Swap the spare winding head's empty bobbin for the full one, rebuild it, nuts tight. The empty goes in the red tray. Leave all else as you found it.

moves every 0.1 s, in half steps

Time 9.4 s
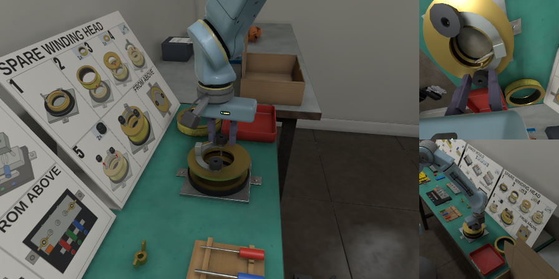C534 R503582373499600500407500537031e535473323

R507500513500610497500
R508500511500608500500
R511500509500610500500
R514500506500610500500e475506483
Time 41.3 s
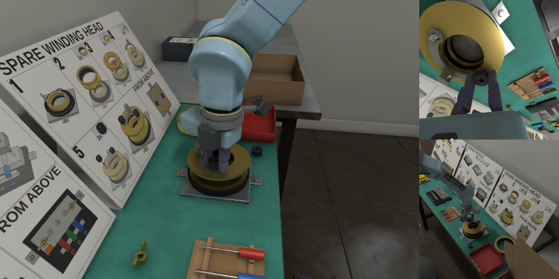C534 R505581350500600500583500445024e557470333

R507498510500396500500
R504498510500406500500
R503498509499422499500
R503498506499454499500
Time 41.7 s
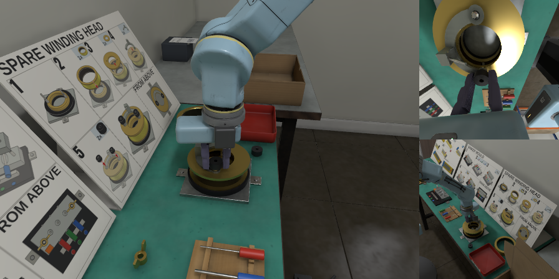C534 R506581352500600500600500506024e562473338

hold
R501498501500498500500
hold
hold
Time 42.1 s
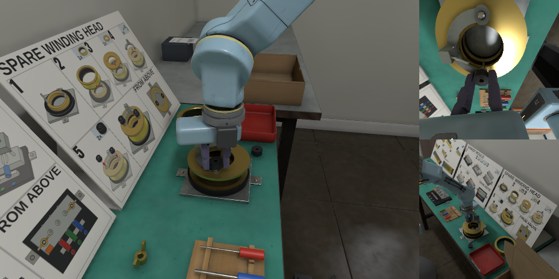C534 R506581352500600500599500510024e563474338

R504498501500502500510
R508500500500508500507e508500503
R507500496500534500500
R500502492499562499500
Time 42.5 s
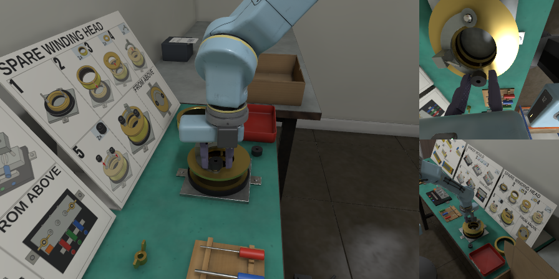C534 R507581351500600500600500492031e563473338

R496500487500584500500
R496500487500598500500
R493500487500608500500
R490500490500610500500
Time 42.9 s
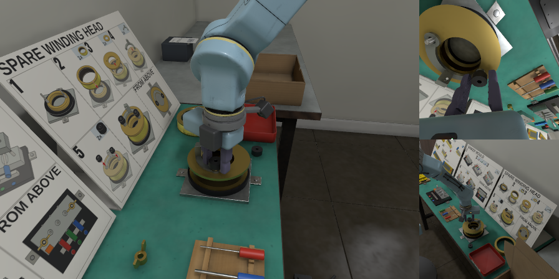C534 R506582349500600500575500433031e557470332

R489498491501612499500
R486500494501612499500
R483500497500612500500e468496476
R484500501500612500500e470498479
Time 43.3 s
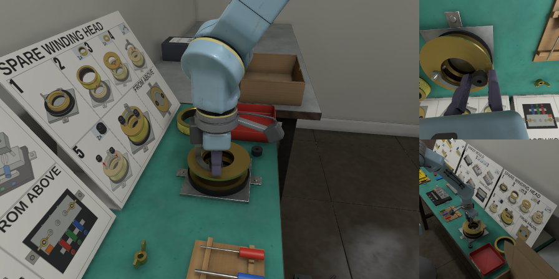C534 R502581348499600500488500401031e550467326

R486500503501612499500
R486500506501610499500
R489500508500610500500
R491500511500610500500
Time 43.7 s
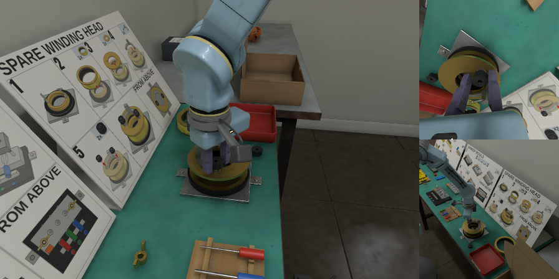C534 R500581349499600500417500444031e542467320

R493500513499612499500
R494500514499610499500
R498500516500608500500
R503500514501610499500e479502484
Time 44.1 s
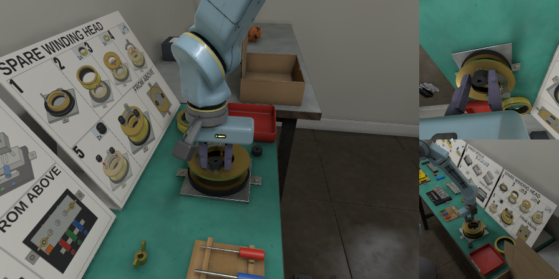C534 R499581353500600500403500525031e536467315

R507500513501612499500e479502484
R508500511500608500500e478504480
R510500510500608500500e475504477
R513500510500612500500e475504477
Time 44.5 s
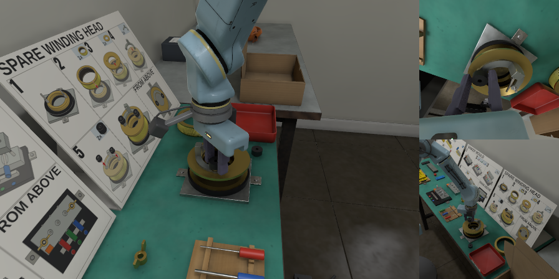C534 R501581355500600500455500589031e531468311

R514500506499612499500e475504477
R514502500499608499500e475506474
R511502497501596499500e478504474
R510500496501576499500e482502479
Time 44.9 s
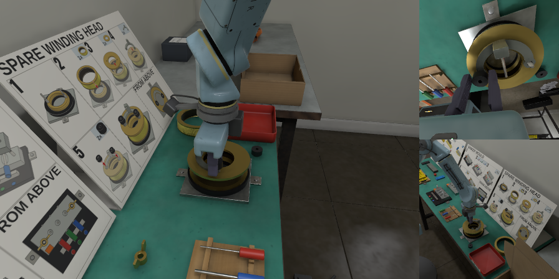C534 R504581355500600500530500595031e525469306

R507500496500546500500e489502486
R501500499
hold
hold
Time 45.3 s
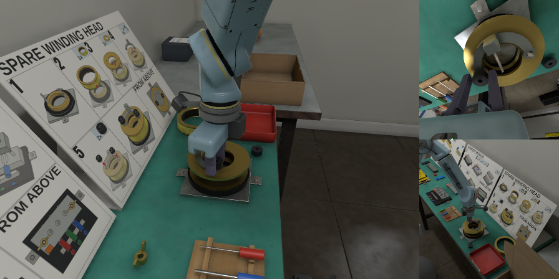C534 R504581355500600500542500591031e524469304

R499500499500500500469
R497500497500494500500
R496500499500468500500
R494500500500438500500
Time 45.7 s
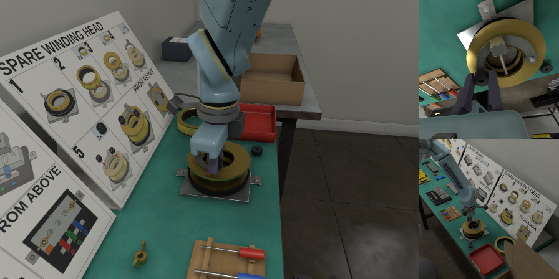C534 R503581355500600500526500597024e524469304

R492500500500414500500
R490500499500398500500
R490500496499392501500
R490500496499388501500
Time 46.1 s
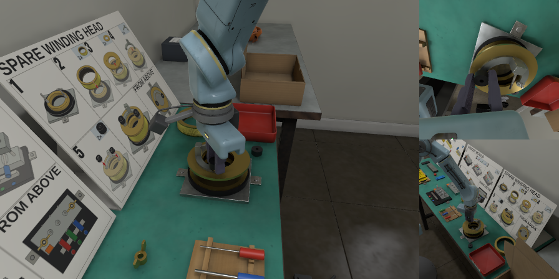C534 R501581354500600500450500587024e529468309

R492500491499388501500e532494530
R493500490499390501500
R496500490499390501500
R497500489499390501500
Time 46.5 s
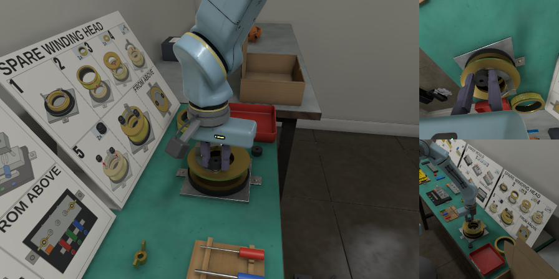C534 R500581352500600501402500519024e535467314

R500498489499390501500
R503498489499392501500
R506498489499390501500
R507498490499390501500
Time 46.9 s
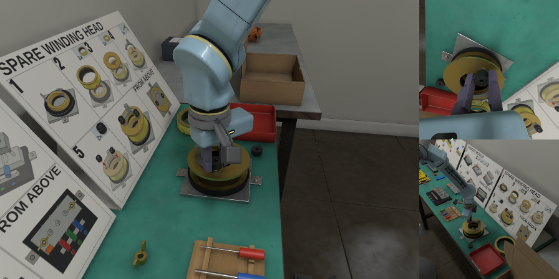C534 R500581350500600501420500439024e541467319

R509498492497390500500e535502530
R510498493497390500500e538504533
R513498496499392501500e537504529
R513498499499390501500e535506527
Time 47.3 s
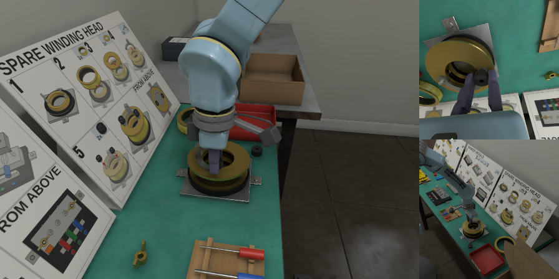C534 R502581349500600500493500400024e548467325

R513498502499388501500e537508529
R511498503499392501500e535510530
R511498506499390501500e534512531
R510498507497390500500e534514531
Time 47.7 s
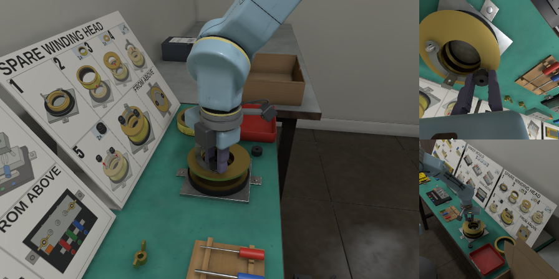C534 R505581349500600501570501428024e556469331

R508498509497390500500e534516531
R507498510497394500500e531518531
R504498510500406500500e527518527
R503498509500424500500
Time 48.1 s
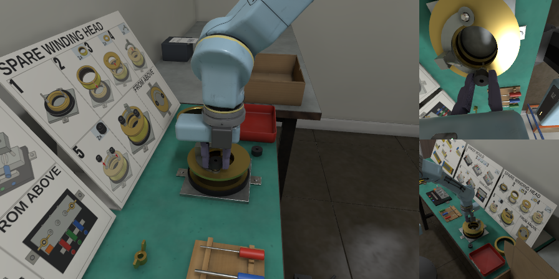C534 R506581351500600500600500496024e562473337

R501498504499454499500
R501498501
hold
hold
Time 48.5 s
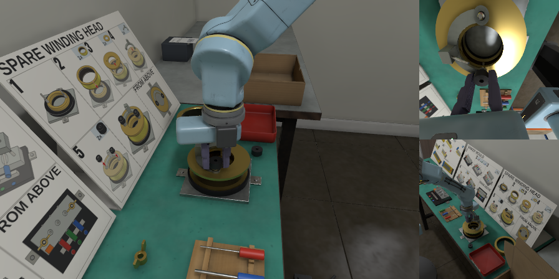C534 R506581352500600500600500509024e563474339

R506498500500500500510
R508500500500506500507
R506500497499532499500
R500500492499562499500
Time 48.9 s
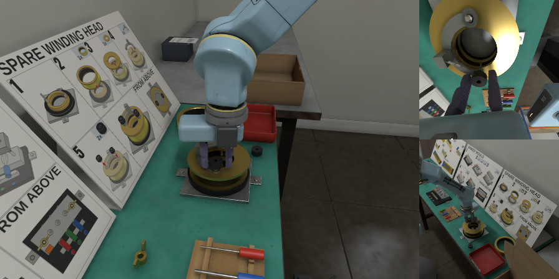C534 R507581351500600500600500492031e563473338

R496500487500584500500
R494500486500600500500
R493500487500608500500
R492500489501610499500
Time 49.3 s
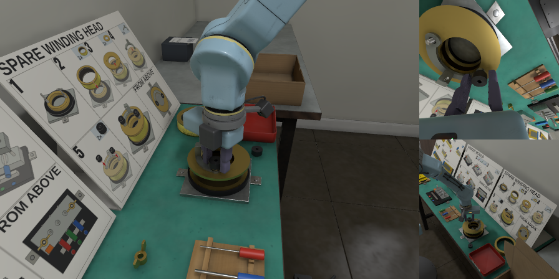C534 R506581349500600500567500425031e557469332

R489500491501610499500e468490473
R483500494500612500500
R486500497500612500500
R486500500501610499500
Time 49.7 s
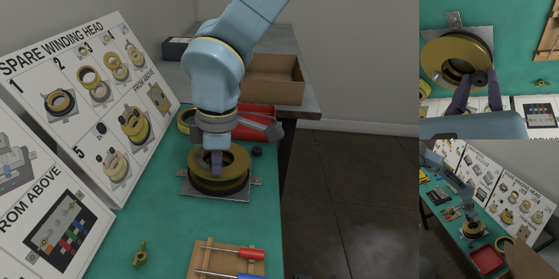C534 R502581348500600500488500401031e550467326

R484500504501610499500
R486500506500612500500
R489500508500610500500
R490500513501610499500
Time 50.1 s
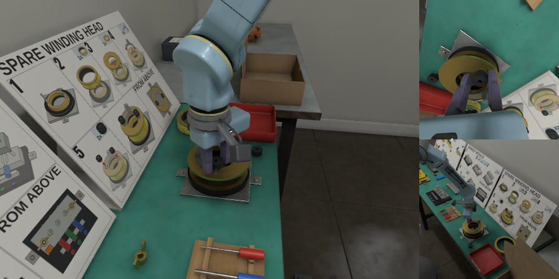C534 R500581349500600500418500443031e543467320

R493500513500610497500e473502484
R497500514500612500500
R501500516500610500500
R501500513500612500500
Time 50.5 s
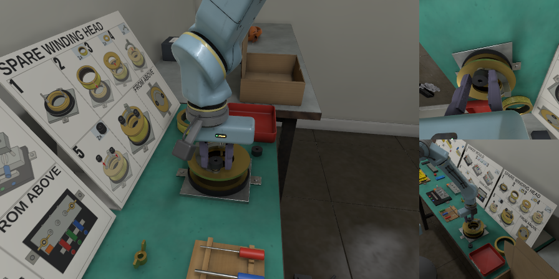C534 R499581352500600500403500525031e537467316

R504500513500610500500
R507500513500610500500
R510500510500610500500
R513500507500610497500
